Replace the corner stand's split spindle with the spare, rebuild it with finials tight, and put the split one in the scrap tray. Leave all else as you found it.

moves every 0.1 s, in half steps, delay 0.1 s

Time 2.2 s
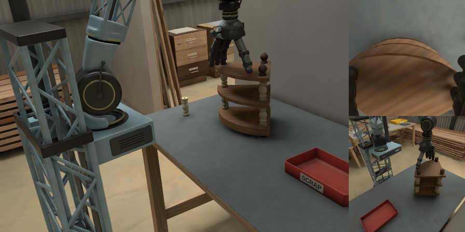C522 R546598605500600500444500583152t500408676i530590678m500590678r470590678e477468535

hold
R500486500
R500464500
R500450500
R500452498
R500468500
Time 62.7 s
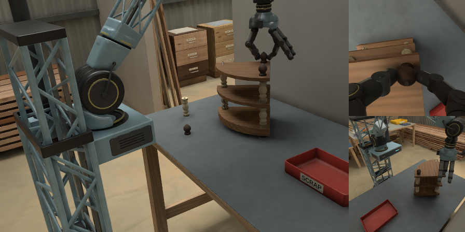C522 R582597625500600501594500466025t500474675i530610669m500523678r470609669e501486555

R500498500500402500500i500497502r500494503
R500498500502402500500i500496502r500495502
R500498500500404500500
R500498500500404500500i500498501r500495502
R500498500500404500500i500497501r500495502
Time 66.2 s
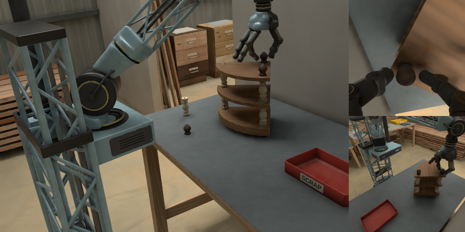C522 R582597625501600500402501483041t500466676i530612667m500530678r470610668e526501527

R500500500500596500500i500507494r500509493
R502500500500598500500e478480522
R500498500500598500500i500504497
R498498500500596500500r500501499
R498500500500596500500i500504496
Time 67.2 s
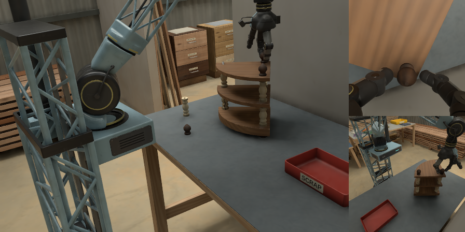C522 R582597625500600500495500600043t500466676i530625657m500531678r470624657e513491540

R500500500500596500500
R500498500500596500500
R500500500500596500500
R500500500500596500500e480492522
R500500500500598500500
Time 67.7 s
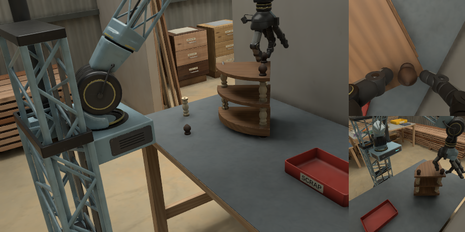C522 R582597625500600501572499570043t500466676i530625657m500531678r470624657e507488547

R500498498500598500500
R500500500500596500500
R500500500500596500500
R500500500500596498500e482496522
R500498500498596498500
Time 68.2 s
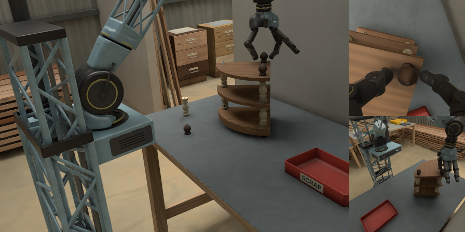C522 R582597625500600501599500484043t500466676i530625657m500531678r470624657e502486553

R498500500500596500500m500499500
R500500500500596500500
R500500498500596500500t500504499i500498502m500493498r500498502
R500498500500582500500t500502500i500501500m500499500r500501500
R498500502500548500500t500503500i500499501m500495499r500499501
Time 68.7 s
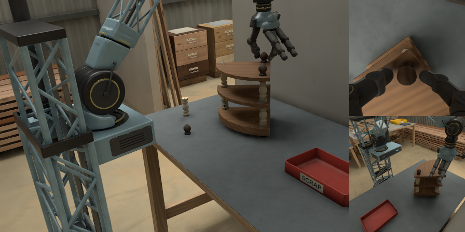C522 R582597624501600501553500415040t500466675i530624657m500530678r470624657e497485559

R500500500t500500501i500501499m500503501r500501499
hold
Rm500503501
Rt500501500m500499500r500502498
R500500498500500500500t500505500m500495500
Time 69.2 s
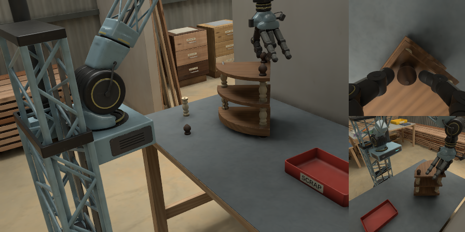C522 R582597625501600500534500406039t500467676i530623659m500530678r470623659e496485561

R502502498
Rt500505500m500495500
Rt500505500m500495500
Rt500501500m500499500
R500500500500498500500t500505498i500499500m500492497r500501499
R500500500500470500500t500510496i500496503m500485494r500497503
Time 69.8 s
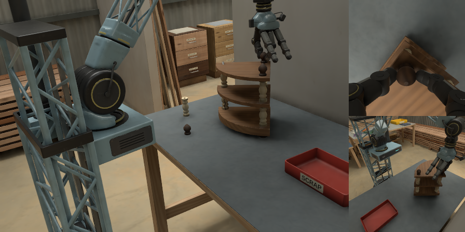C522 R582597625501600501534500406029t500472676i530623659m500524678r470622659e496485561

R500500500500434500500t500513495i500493506m500480492r500493506
R500498500500408500500i500493505m500481493r500491507
R500498498500402500500t500513496i500495504m500481493r500491507e523502470
R500498500500402500500i500495503r500493505
R500498498500404500500i500494504r500495503
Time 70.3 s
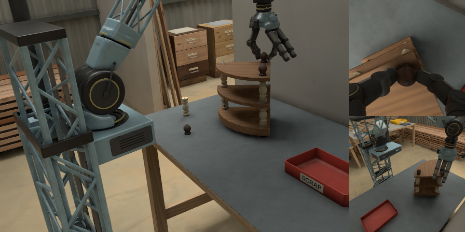C522 R582597625501600500573500432026t500474675i530613667m500523677r470615666e499486557

R500498500500404500500r500497502
R500498500500404500500i500494504r500496502
R500498498500402502500r500495503
R498498498500402502500
R500498500502404500500i500499500r500495503e525508469
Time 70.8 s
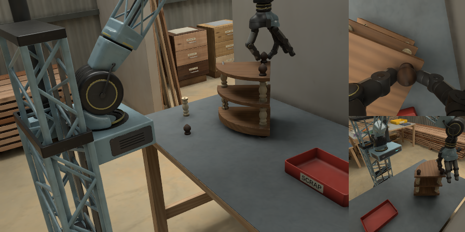C522 R582597625501600500598499518025t500474675i530604672m500523677r470606671e504487551

R500498500502404500500
R500498498500404500500
R500498498500402500500i500497501
R498498498500404500500i500496502m500480493
R500498498500404500500i500495502
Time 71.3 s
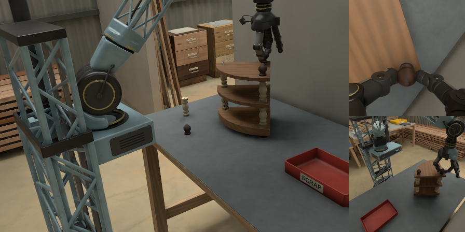C522 R582597625501600501552499586025t500474675i530602673m500523677r470601674e509489544

R500498500500404500500i500495502e529516471
R500498500500402500500
R500500498500402500500i500497501
R498498498500404500500
R498498498500404500500
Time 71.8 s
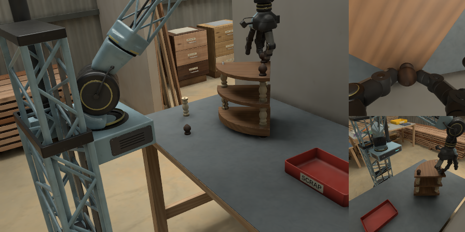C522 R582597625501600501470499595025t500475675i530596676m500523678r470601674e516492537

R500500498500404500500
R500500500500402500500e530526475
R500500498498402500500
R500500498500404500500
R500498498500404500500
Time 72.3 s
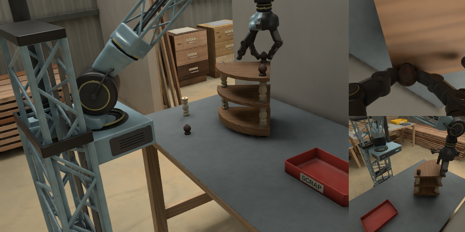C522 R582597625500600501409500541025t500475675i530595676m500523678r470601674e522498531

R500498498500404500500e530528475
R500500498500402500500
R500500498500402500500
R500498498500404500500
R500498498500404498500t500511496m500481493
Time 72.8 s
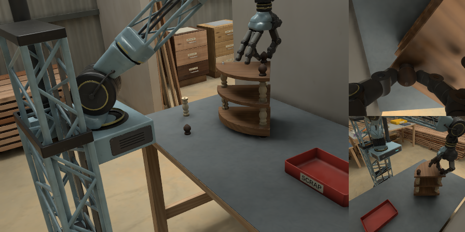C522 R582597625500600500406500466025t500475675i530595676m500523678r470601674e529505525

R500500498500428500500t500505498m500491497e520526482
R500498498500464500500t500501500m500501500
Rt500501500
Rt500500499m500501500
R498500500500524500500t500500499m500501500
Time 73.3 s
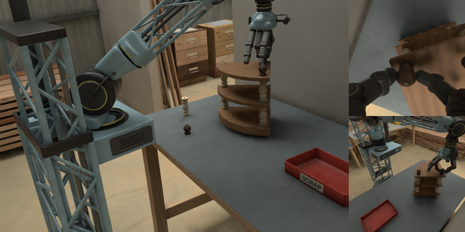C522 R582597624500600500440500420028t500473676i530595676m500524678r470601674e533509522

R498500500500560500500t500499500m500502500
R498498500500588500500t500495500i500504498m500506500r500503498
R498498500500596500500t500494500i500515492m500506500r500513492
R502500498500598500500t500494500i500517491m500505500r500514491e474472519
R500500500500598500500t500497500i500520487r500513491
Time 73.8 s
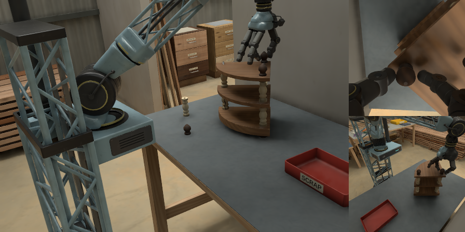C522 R582597624500600500408500460037t500468676i530599674m500529678r470605672e529504525

R500500500500596500500t500499500i500516489
R500498500500596500500t500501500i500512491r500505496
R500500500500596500500i500507494r500505496e476478523
R500498500500596500500r500505496
R500500500498596500500r500505496
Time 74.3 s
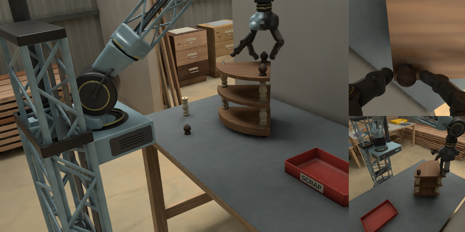C522 R582597624500600501406500535042t500466676i530622659m500531678r470616664e522497531

R500498500500598500500r500505495
R500500502500598500500r500505496e476482525
R500500498500596500500i500501500r500504496
R500500500500596500500
R498500500500596500500r500505496
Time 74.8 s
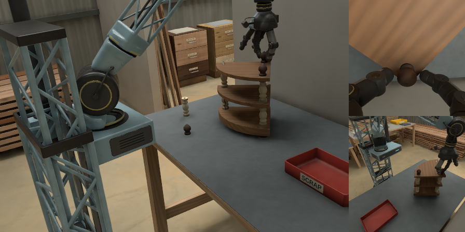C522 R582597624500600501464499593042t500466676i530624657m500531678r470621661e516492537

R498498500500596500500
R500500498500596500500e480488522
R502498500500596500500r500501499
R500498500500596500500
R500500500500596500500
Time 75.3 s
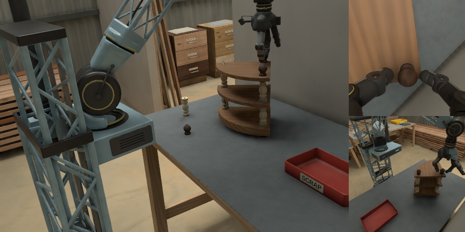C522 R582597625500600501546499589042t500466676i530625657m500531678r470625657e510489543

R498500500498596500500
R500500500498596500500
R500498500500596498500e480492522
R500500500500596498500
R500500498500598500500
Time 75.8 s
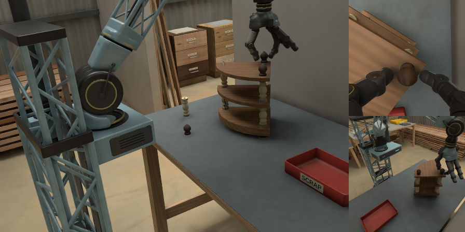C522 R582597625501600500599499516042t500466676i530625657m500531678r470625657e504486550

R500500500500598500500
R500500500500596500500
R500498500500596500500m500499500
R500500500500596500500t500502500m500497500r500499501
R500500500500596498500t500500501m500499500r500499500
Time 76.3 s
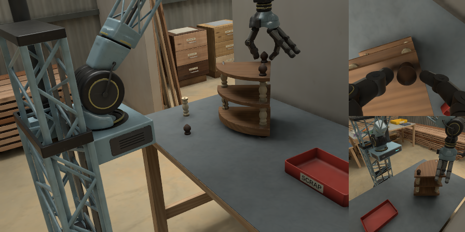C522 R582597624500600500582500443042t500466676i530625657m500531678r470625657e499485557

R500500500500580498500t500502500m500496499r500499501e487498515
R500500500500544500500t500501500m500501500r500501499
Rm500501500
hold
hold
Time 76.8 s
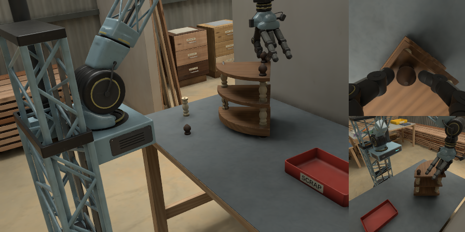C522 R582597624501600500534500406039t500468676i530625657m500529678r470625657e496485560

R498498500t500501500m500499500
R500498500500500500500t500505500m500496500
Rm500492500
Rt500505500m500496500
Rt500505500m500496500
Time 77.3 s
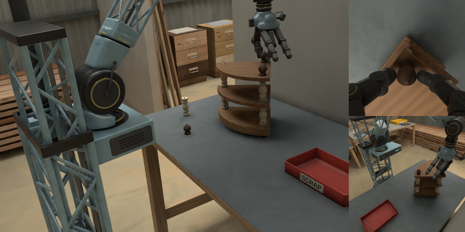C522 R582597625501600500534500406031t500471676i530625657m500525678r470625657e496485560

R500500500500494500500t500502500m500501500
R500500500500462500500t500504499i500499501m500493498r500498502
R500500498500428500500t500509497i500495504m500485495r500493506
R500500498500406500500t500513495i500492507m500478492
R500498500500402500500i500493506m500480493r500492506
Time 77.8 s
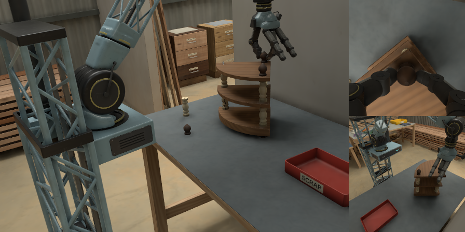C522 R582597624501600500562500422026t500474676i530622659m500523677r470621660e498485558

R500498500500402500500t500513496i500492506m500480493r500492506
R498498500500404500500t500513496i500492506r500492506
R498498500502404500500i500492506r500492505
R498498500502404502500i500492505r500492505
R500498500500402502500i500494504r500492505e525508469
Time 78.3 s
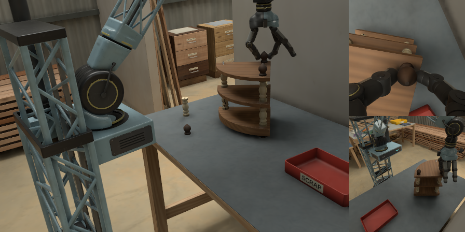C522 R582597624501600501600499495025t500475675i530611668m500523678r470609669e502486553

R500498500500402500500i500497502r500492505
R498498500500404500500i500496502r500492505
R498498500500404500500i500498501r500494503
R498498500500404500500
R500498500500402502500i500497501e527514471
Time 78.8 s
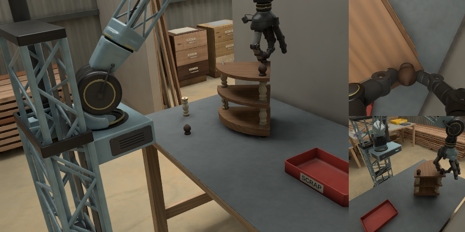C522 R582597624501600501569499572025t500475676i530604673m500523678r470598675e507487546

R498498500500404502500r500497501
R500500500500404500500
R498500500500404500500i500495502
R498498500500402500500
R500500500500402500500i500495502e529520471
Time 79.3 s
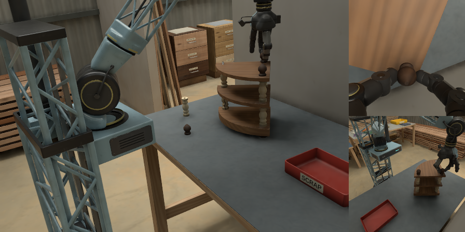C522 R582596624500600501492499600025t500474676i530599675m500523678r470595676e513491539

R498500500500404500500
R498498498500404500500
R498500500500404500500
R500500500500402500500
R500500498500402500500e529526473
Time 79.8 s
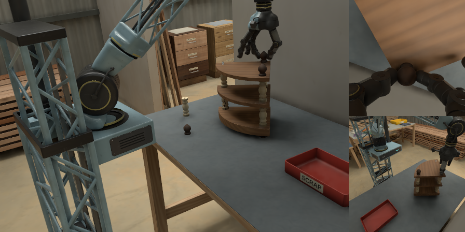C522 R582596625500600501425500567025t500474676i530595676m500523678r470595676e519495533

R500500498500404500500
R500498498500404500500
R500498498500404500500
R500500498500402500500
R500498498500404500500e530532477
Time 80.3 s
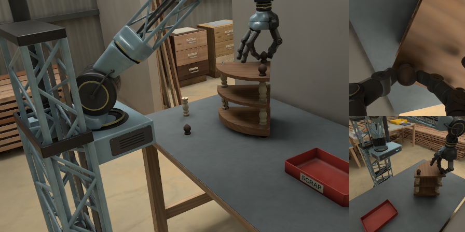C522 R582596625500600500402500480025t500474676i530595676m500523678r470595676e526502527

R500498498500404500500
R500500498500406500500t500511496m500483494
R500498498500434500500t500505499m500493498
R500498500500470500500t500499500m500501500
hold
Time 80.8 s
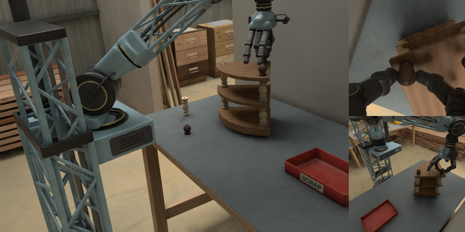C522 R582596624500600500439500420026t500473676i530595676m500523678r470595676e532509522

R498500498500502500500m500501500
R498500498500532500500t500500499m500501500
R500500500500568500500t500499500m500502500
R500498502500592500500t500495500i500507497m500506500r500507497e478474518
R500498500500596500500t500494500i500518490m500506500r500517491
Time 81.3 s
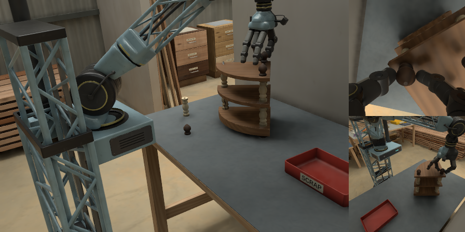C522 R582596624500600500419500441032t500471676i530595676m500526678r470595676e531507523

R500500498500598500500i500520488m500505500r500519489
R498500500500598500500t500498500i500518488r500516489
R498500502500596500500i500513491r500513490e474474523
R502498500500596500500i500509493r500510492
R502498498498596500500r500507494
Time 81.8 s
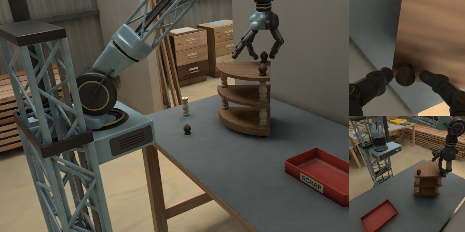C522 R582597625500600501402500521042t500466676i530621660m500531678r470619662e524500529

R500498500500596500500i500503497r500504497
R498500500500596500500e476480523
R500500500500596500500
R500500500500598500500
R500498500500598500500
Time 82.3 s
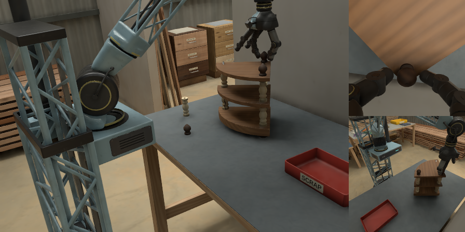C522 R582597625500600501451499587042t500466676i530625657m500531678r470625657e518494535

R500498498500596500500
R500500500500596500500e478486522
R498500500500596500500
R500500500500596500500
R500498500500596500500
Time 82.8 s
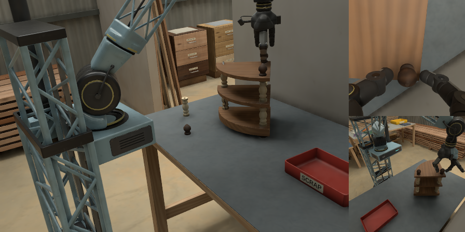C522 R582596625500600501534499594042t500466676i530625657m500531678r470625657e511490541

R500500500500596500500
R500500500500596500500
R500500500500596500500e480492522
R500498500500596500500
R500500500500596500500
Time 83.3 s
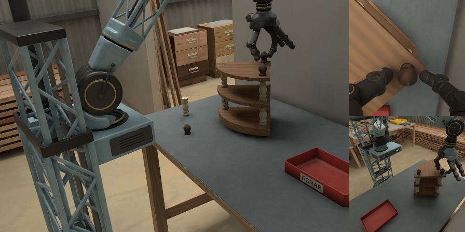C522 R582596625501600501593499537042t500466676i530625657m500531678r470625657e505487548

R500500500500598500500
R500500500498598500500
R500500498498596500500
R500498500500596498500e482494520
R498500500500596498500t500502500m500499500
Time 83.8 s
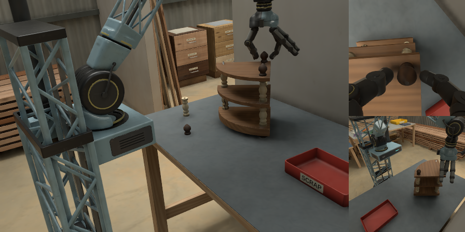C522 R582597624500600500589500455042t500466676i530625657m500531678r470625657e500486555

R500500500500596500500t500504499i500499501m500495499
R500502500500596500500t500502500i500500501m500499500
R500500500500574500500
R498498500500536500500
hold
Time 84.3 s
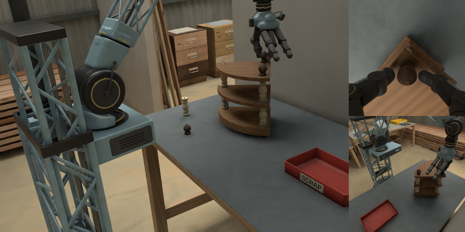C522 R582597625501600500537500407038t500468676i530625657m500529678r470625657e496485560

R500500500i500501499
hold
R500500500500500500500t500503500m500498500
Rt500505500m500495500
R500500500t500505500
Rt500505500m500495500
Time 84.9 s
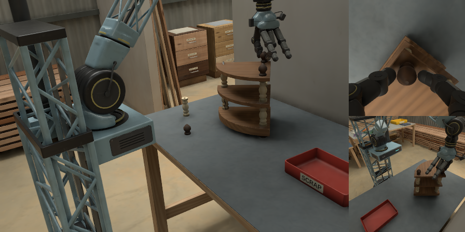C522 R582596625501600500534500406033t500471676i530623658m500527678r470625657e496485560

Rt500505500m500495500
Rt500501500m500499500
R502500498500492500500t500508497i500499500m500489496r500498501
R502500498500458500500t500515494i500496503m500478491r500495505
R500500500500424500500t500520492i500493506m500472488r500493506
R500500498500406500500i500493505r500492506
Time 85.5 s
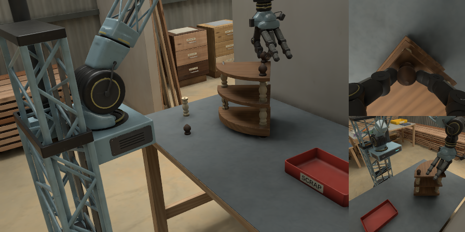C522 R582597625501600500538500407026t500474676i530621660m500523678r470623659e496485560

R500498498500404500500i500494504m500472489r500492506e523502470
R500498500500404500500i500495503r500492506
R500498500502402500500i500492505r500492505
R500498500502402500500i500492505r500492505
R500498500500402502500i500492505r500492505
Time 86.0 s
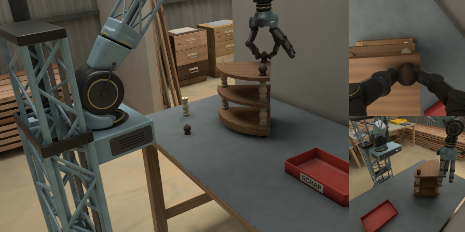C522 R582597624501600500596499472025t500475675i530609669m500523677r470610668e501486553

R500498500500404502500i500494503r500492505
R500498500500404500500
R498498500502404500500
R498498500500404500500i500497501e525512471
R498498500500402502500i500496502
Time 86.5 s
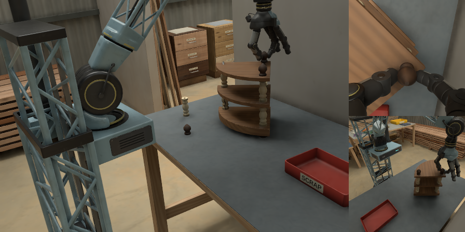C522 R582596624501600501589499546025t500475675i530600674m500523677r470600674e506487547

R500498500500402500500
R498498500500404500500
R498498500500404500500
R498498500500404502500
R500500500500402500500
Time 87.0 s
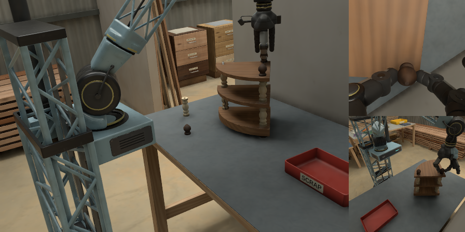C522 R582596624501600501524499597025t500475675i530596676m500523677r470600675e512490540

R500500500500402500500e529520473
R498498500500402500500
R498498500500404500500
R498498498500404500500
R498498498500404500500e528524475
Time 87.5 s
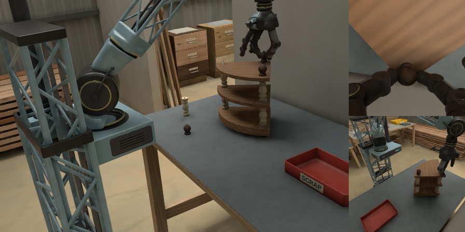C522 R582596625500600501436499577025t500475675i530596676m500523677r470599675e519495534

R500498500500404500500
R500498500500404500500
R498498500500402500500
R500500498500402500500e530528475
R500500498500404500500
